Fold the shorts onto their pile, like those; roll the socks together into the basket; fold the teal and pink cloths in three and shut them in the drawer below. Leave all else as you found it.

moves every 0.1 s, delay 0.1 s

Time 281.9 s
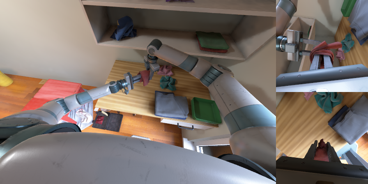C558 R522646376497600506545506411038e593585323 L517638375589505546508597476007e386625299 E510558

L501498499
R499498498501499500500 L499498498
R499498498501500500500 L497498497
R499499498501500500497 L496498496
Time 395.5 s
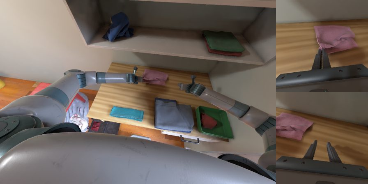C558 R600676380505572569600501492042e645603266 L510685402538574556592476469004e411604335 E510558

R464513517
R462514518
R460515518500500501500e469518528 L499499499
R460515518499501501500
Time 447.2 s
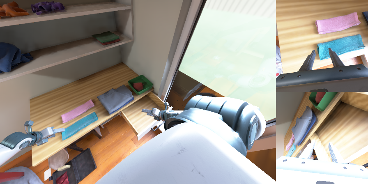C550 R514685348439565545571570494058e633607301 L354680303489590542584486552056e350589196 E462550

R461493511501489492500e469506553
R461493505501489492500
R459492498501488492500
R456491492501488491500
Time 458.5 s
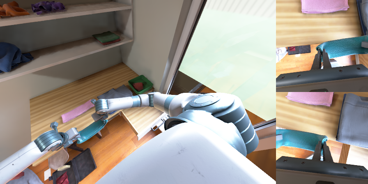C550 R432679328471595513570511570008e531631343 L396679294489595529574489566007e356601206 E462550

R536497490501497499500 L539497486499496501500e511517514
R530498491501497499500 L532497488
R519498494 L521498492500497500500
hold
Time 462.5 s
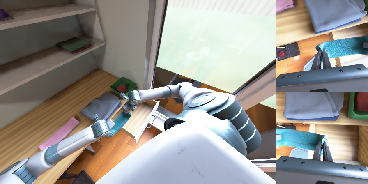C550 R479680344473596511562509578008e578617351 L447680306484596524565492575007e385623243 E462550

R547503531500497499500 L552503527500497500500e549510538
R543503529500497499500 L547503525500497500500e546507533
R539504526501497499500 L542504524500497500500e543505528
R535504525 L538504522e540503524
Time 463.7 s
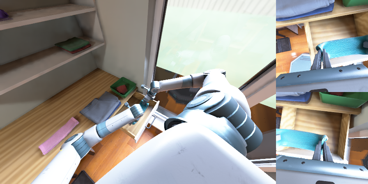C550 R515688372474596510555507583008e608590349 L487688331481596521559494581007e427628270 E462550

R516507512501498500500 L519507511
R511504508 L512504506
hold
hold
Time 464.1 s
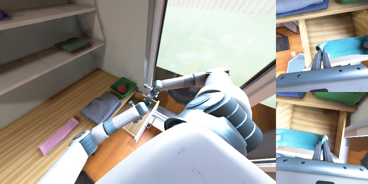C550 R520691376473596510554507584008e610587349 L493691335480596520558494582007e435627273 E462550

L499498499500499500500
hold
hold
hold
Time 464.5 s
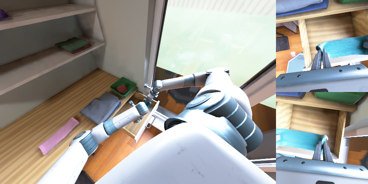C550 R520691376473596510554506584008e611587349 L493690335480596520557494582007e436627273 E462550

hold
R499498498 L499499498
R498498498 L498500497
hold
hold
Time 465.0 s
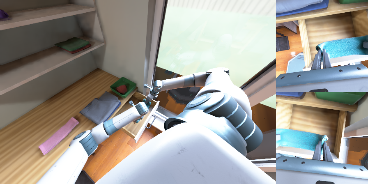C550 R520690376473596510554506584008e610587349 L492691335480596520557494582007e435627273 E462550

hold
hold
R500500498 L500500499
R500505498e499506501 L500505499e501505501
R500513498e499515501 L499513499e501513501
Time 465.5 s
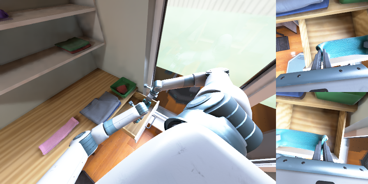C550 R520691376473596510554506584008e610587349 L492691335480596520557494582007e435627273 E462550

R500522499e498523501 L499522498500499500500e501522501
R500529499e498529500 L499529499e502527500
R500531499e498531500 L500531499e502528499
R500528499e498529500 L500528499e502527500
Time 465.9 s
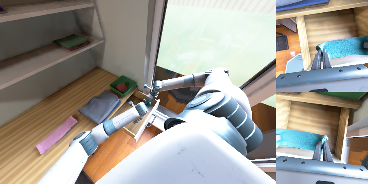C550 R520692376473596510554506584008e610588349 L492692335480596520557494582007e436628272 E462550

R500525499e499527500 L500525498e502526500
R500524499e499526501 L500524498e501525501
R500525498e499527501 L500525498e501526501
R500524499e499527501 L499525499e501526501
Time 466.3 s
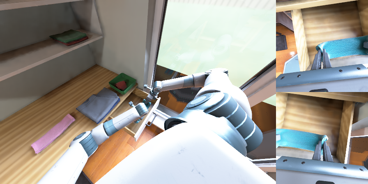C550 R520692376473596510554506584008e610587349 L492692335480596520557494582007e436627272 E462550

R500519499e500524501 L499520499e500524502
R500511499e501517501 L500512499e500517502
L500504499
hold
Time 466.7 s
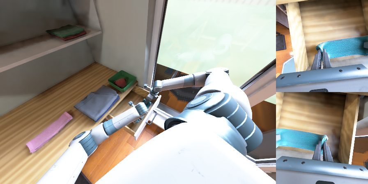C550 R520690376473596510554506584008e610586349 L492691335480596520557494582007e435627273 E462550

hold
hold
hold
hold
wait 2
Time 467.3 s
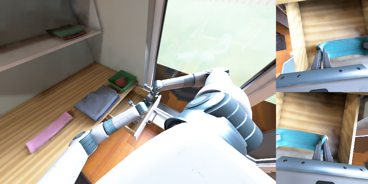C550 R520690376473596510554506584008e610587349 L492690335480596520557494582007e435627273 E462550

Le498494505
Le495488510
Le493483514
R500502499 L500501498e495486512
R500506499 L500505499e498492506
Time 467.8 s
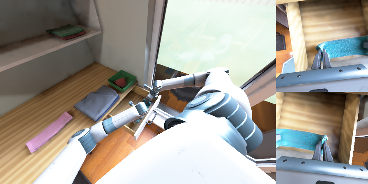C550 R520690376473596510554506584008e610587349 L492690335480596520557494582007e434624276 E462550

R501510499500499499500 L500511499
R501514499 L501515499
R501517499 L501518498499500499500
R501519500501500499500 L501519498
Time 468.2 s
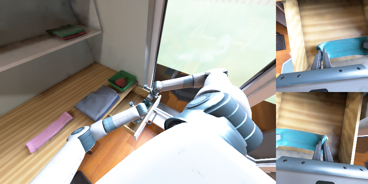C550 R520694376474596509554506584008e610589349 L493694335480596520557494582007e434623277 E462550

R501520500 L501520499
R502520499 L501521499
R503520499 L501520499
R502519499 L501519499
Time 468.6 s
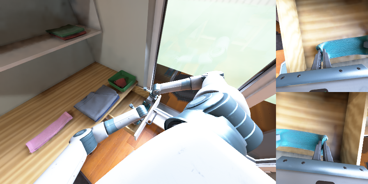C550 R520701376475596510554506584008e608593348 L493701335481596519557494582007e436625275 E462550

R501517499500499499500 L502517498
R501515500 L501515498500500499500e505502499
R501510499 L501510499
R500505499
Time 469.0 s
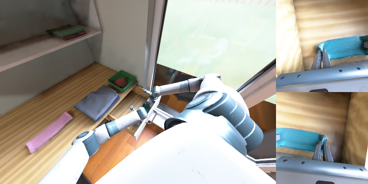C550 R521708376475596509554506584008e606597348 L494708335481596519557494582007e438628273 E462550

L500501499
hold
hold
hold
R501500500500500500510 L499499498500500500511
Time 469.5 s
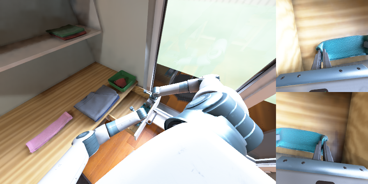C550 R521709377475596509554506584008e605598348 L494709335482596520557494582007e438627273 E462550

R502499501500500500521 L498498497500499500522
R503497502 L497497496
R503496503500500499510 L497496496500499501510
R504494503 L496495495
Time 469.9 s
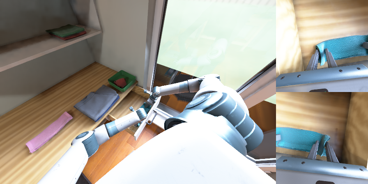C550 R522709377475596509554506584039e606597348 L493709334482596519556494582039e437628273 E462550

R503494503501501500511 L496494495500500501511
R503493503 L496494495
R502493503 L498493495
R502490502 L498490496
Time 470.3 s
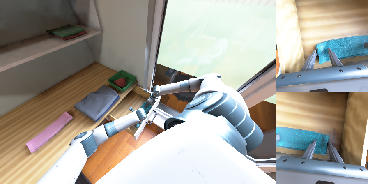C550 R523707379475596510555505584050e606596348 L492707333481596519556495582050e436628273 E462550

R501486501 L499486497
R501480501 L499480497
R501475500 L499475497
R501470500 L499471497500500501500e495490508
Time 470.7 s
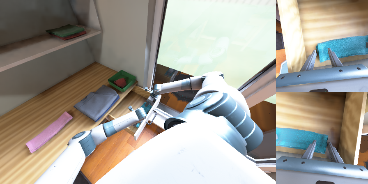C550 R523702380475596510555505584050e608593348 L492702332481596519556495582050e434627273 E462550

R501468500 L499469498e495489510
R500468500 L499468498e496488510
R501469500500500501500 L499469498e496490508
R500472499 L499472498e497491507
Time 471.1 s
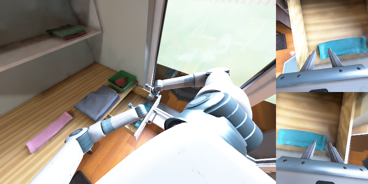C550 R524691380475596510555505584050e611585349 L491690331480596519556495582050e431623276 E462550

R501476500 L499477498500500501500e499493506
R500485499 L500485498e500495505
R500492499501500500500
hold
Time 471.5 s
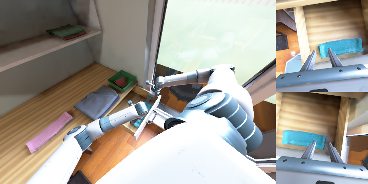C550 R524685380475596510554505584050e613581349 L491684331480596519557495582050e430621277 E462550

hold
hold
R496489499 L496489499501500500500
R493478499500499501500 L493478499
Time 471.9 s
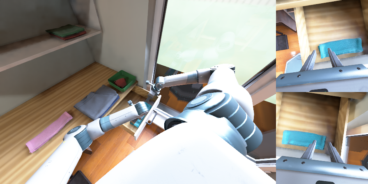C550 R524684380475596511555505584050e613581349 L491684331479596519557495582050e430621278 E462550

R488465500 L489466499501500501500
R487459499501500501500 L486461499501500501500e488483510
R484456499501500501500 L484457499e482472516
R483456500501500502500 L483457500501500501500e478460521
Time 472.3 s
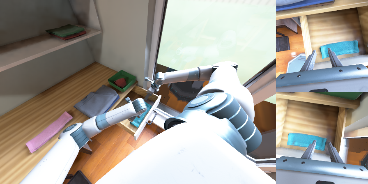C550 R519671380473596512554505584050e614577350 L487671331479595521557495582050e425615280 E462550

R481461499 L482461499501500501500e477457521
R480467498501500502508 L480468498501499502508e477458518
R477475496 L477476496e475463512
R474481493500499501500 L475481494501500501500e472465508
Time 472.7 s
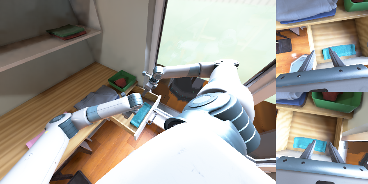C550 R514660380471595512554505584058e613575351 L481660331477595522556494582058e418604285 E462550

R470484491500499501500 L471484491e468462505
R466486487500499502500 L466487487501500500500e464466499
R462486484 L461487484501500500500e460470493
R458488481500500502500 L458488481501500501500e457470489
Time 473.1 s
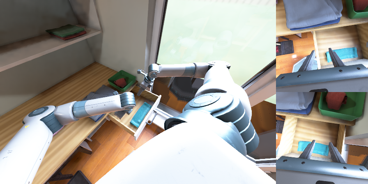C550 R503655377470595512553506585058e608580354 L471655328477594524557493582058e407592287 E462550

R454488479 L454488478501500501500e455472484
R451489477500500502500 L451489477501500501500e454477478
R449490475 L448490475501500501500e452484471
R447490474500499502500 L447491474e450488465
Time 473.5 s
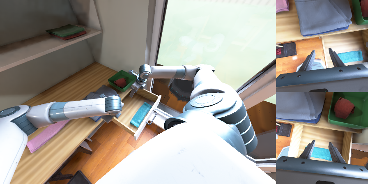C550 R487651370468594512553507584058e596588359 L455651321476594525557492582058e392582282 E462550

R445491473 L445491473501500501500e450489460
R444491473500500502500 L444492472501500501500e451487456
R444493472 L444493472e452486452
R444493473500500502500 L444494472501500501500e454487448
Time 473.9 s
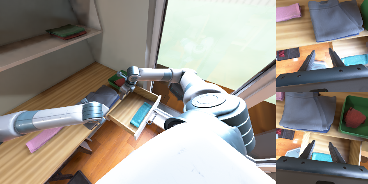C550 R469648361466593512552508585058e577598363 L436649312476593527557491581058e375578268 E462550

R444494474 L444495473e456487444
R445495474500499502500 L444496474502501501500e460486441
R446496476 L445496476e464492437
R447497478501499502500 L446497477
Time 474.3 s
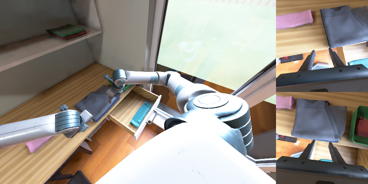C550 R450647353464593511552510585058e556605365 L417647303475593529558490581058e360573250 E462550

R447499480501499502500 L448499479502500501500
R447500481501500503500e448507492 L446500481
R445502482501500504500e449506490 L445502482503500502500
R443503482501499504500 L443504482503500502500
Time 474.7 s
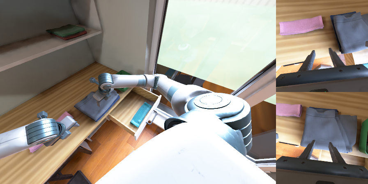C550 R431647346462592512551510585058e536609363 L398647296475592531558489580058e350571227 E462550

R442506482501499504500 L441506481503501502500
R441507482 L440508482503501502500e492491438
R440508483501500504500 L439508482503501502500e496490443
R440508484501499504500 L440509484503500502500
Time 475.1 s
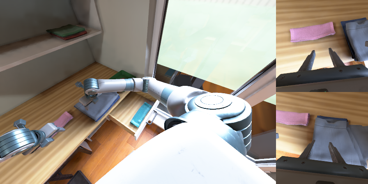C550 R410649340459590512550511586058e519611358 L377650290473590534559488579058e346568205 E462550

R441510485501499504500 L441509484502500502500
R443510486500499504500 L443510485503500502500
R445510486500500504500 L445509485503501502500
R448509487501500504500 L447509486503501502500e503494470
